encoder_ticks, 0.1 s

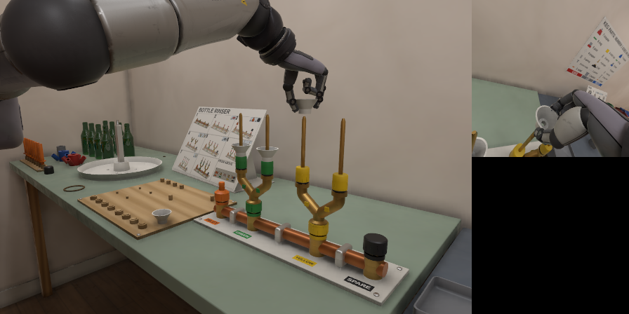R joints 112 92 82 103 -113 -62 59, 508 -438 293, 31 16 -94, 77 -62 15, 17, tips 12 18 104, 13 58 105, 6 38 53, -8 37 47. Torso joints 761. Base. Camera -16 -775 318, 69 70 -20, 71 -71 -1
3327,3096,2977,3218,759,1347,2714,17,12,18,104,13,58,105,6,38,53,-8,37,47,761,0,0,2048

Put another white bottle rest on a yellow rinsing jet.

3316,3107,2963,3232,740,1371,2730,2,14,27,103,14,49,103,6,38,53,-8,37,47,761,0,0,2048
